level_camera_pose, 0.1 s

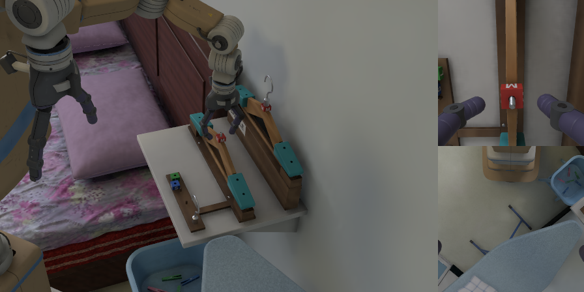R -214 571 656, 0 100 0, 40 0 92, 126, tips 0 -74 146, 0 74 147. L 49 968 1174, 0 100 0, 92 0 39, 49, tips 0 33 145, 0 -32 146. Base. Camera 1108, 3 65 76, 100 -4 0
R447643414500600500540500592126t500500500i500500500 L512742543500600500592500539049t500500500i500500500 B500500500

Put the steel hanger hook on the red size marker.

R446643414500600500540500592126 L511734540500600500592500539049
